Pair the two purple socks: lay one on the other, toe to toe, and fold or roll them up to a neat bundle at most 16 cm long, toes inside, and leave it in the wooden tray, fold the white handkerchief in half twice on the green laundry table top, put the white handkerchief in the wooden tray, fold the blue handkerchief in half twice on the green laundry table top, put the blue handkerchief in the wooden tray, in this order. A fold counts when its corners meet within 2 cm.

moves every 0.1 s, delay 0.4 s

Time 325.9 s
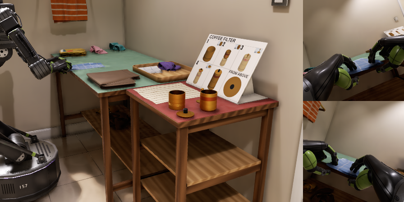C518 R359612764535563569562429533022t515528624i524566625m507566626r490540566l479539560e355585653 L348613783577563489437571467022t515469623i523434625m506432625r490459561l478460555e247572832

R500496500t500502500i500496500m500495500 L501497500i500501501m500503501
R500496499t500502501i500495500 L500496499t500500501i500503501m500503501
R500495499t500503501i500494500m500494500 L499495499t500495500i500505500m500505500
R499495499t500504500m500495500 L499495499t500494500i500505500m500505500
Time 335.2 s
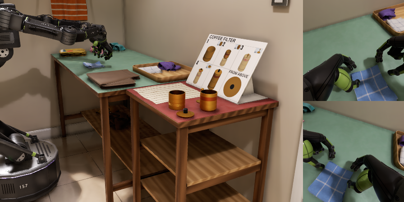C518 R415592782459589520582527550037t515521624i524573625m507573625r490540566l478540559e384546687 L402594812498589454417473452038t515480624i524427625m506427625r490460566l479461559e305536834

R493497467495485490500 L490503477512490506500
R493499468494485490500 L491504476512489506500
R493499470495486491500 L492504478511490505500
R495498482497491494500 L494502487507494503500e514496488
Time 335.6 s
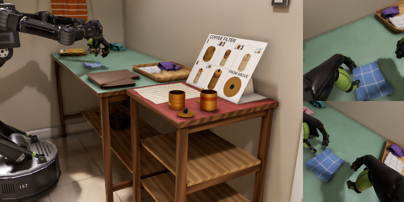C518 R414587765469595509576519563038t515521624i524574625m507573625r490540566l478540559e386544673 L396590807500594467420480443038t515480624i524427625m506427625r490460566l479461559e303533835

L497500496e506496495
R499499501
hold
hold
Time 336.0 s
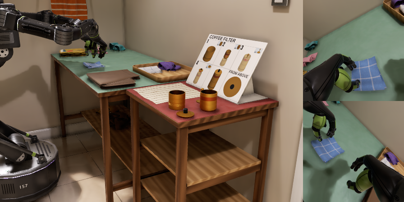C518 R412586751483598496563514576038t515521624i524574625m507573625r490540566l478540559e385542660 L392592798496599484431486429038t515480624i524427625m506427625r490460566l479461559e311531829

hold
R498498500 L498498500
R498497501
hold
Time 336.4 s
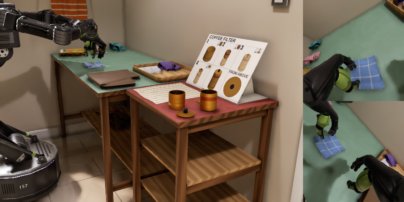C518 R412587749485599495561514578038t515521624i524574625m507573625r490540566l478540559e385542659 L391593797495599486433486427038t515480624i524427625m506427625r490460566l479461559e313530828

hold
hold
R503499491499492498500 L502509507
R506499483499484497500 L505518514
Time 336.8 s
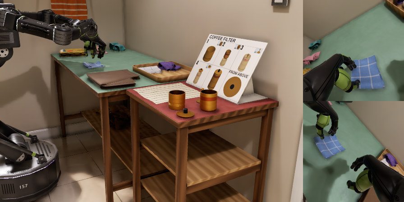C518 R412586749485599495561514578038t515521624i524574625m507573625r490540566l478540559e385542659 L391593797495599486433486427038t515480624i524427625m506427625r490460566l479461559e312530828

R508499479500482497500 L506521515
R508499480500482497500e498495487 L505518512
R508499480499481496500 L502514508
R507499480499481496500 L501511505
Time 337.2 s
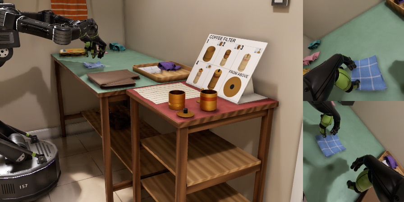C518 R413586747487599493555513583038t515521624i524574625m507573625r490540566l478540559e385542658 L392596799495599486433486427038t515480624i524427625m506427625r490460566l479461559e312531828

R507499480499481496500 L500510504
R508499479499482496500 L500509503
R508499480499482497500 L500508502
R507499480499482497500 L500507500500501500500
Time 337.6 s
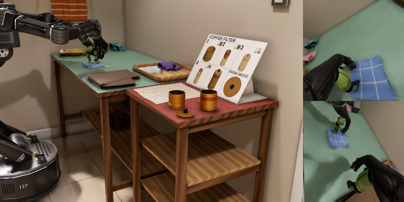C518 R417586738495599489530512595038t515521624i524574625m507573625r490540566l478540559e384540652 L394603804495599486433486427038t515480624i524427625m506427625r490460566l479461559e312535828

R507499480499481496500 L505504499500507500500
R507499481499483496500 L510500498501514500500
R504499488499489498500 L512499497501518501500
L513499496501519501500e507497494
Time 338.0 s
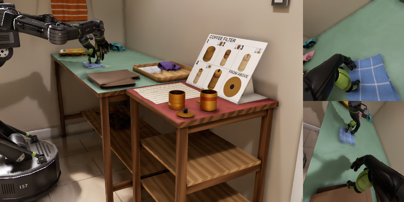C518 R421586729503599488504512599038t515521624i524574625m506573625r490540566l478540559e382540648 L395607805495599486432486428038t515480624i524427625m506427625r490460566l479461559e312537827

L512499495501519500500m500499501e507497494
R499498501 L511499494501518500500
L510499492501518500500i500499501
L510500492501519500500
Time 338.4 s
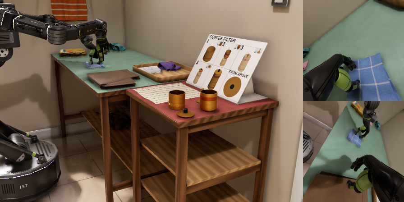C518 R424586722509599488484514598038t515521624i524574625m507573625r490540566l478540559e382540646 L400608803490599489417486446038t515480624i524427625m506427625r490460566l479461559e314537825

L509500491501519500500
L509500491501519501500m501499500
L508500490501518501500i501499500
L507500489501518500500
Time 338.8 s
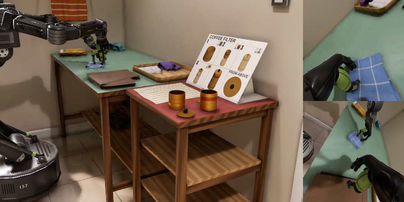C518 R424586723509599487484514598038t515521624i524574625m507573625r490540566l478540559e382540646 L404608801488599493406486468038t515480624i523427626m506427626r490460566l479461559e316537823

L506500489501519500500
L506500488501519500500i500498500m499500500
L504500487501518500500
L503500487502518500500
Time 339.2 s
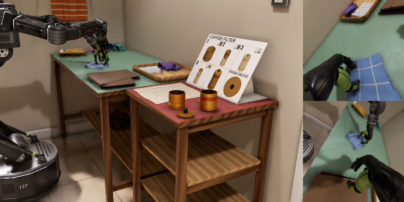C518 R424586723509599487484514598038t515521624i524574625m507573625r490540566l478540559e382540646 L409608796486599499401486498038t515480624i524428626m507426626r490460566l479461559e320539818

L502500487502519499500
L502500487501519499500
L501500486501519500500i501498500
L499500486501519500500i501497500
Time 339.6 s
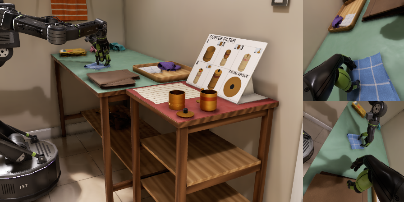C518 R424586723509599487484514598038t515521624i524574625m507573625r490540566l478540559e382540646 L412608792487599504403486522038t515480624i523427625m506426625r490460566l479461559e322540814

L498500486501519500500
L497500487501518500500
L496500486501518500500
L495500486501519499500
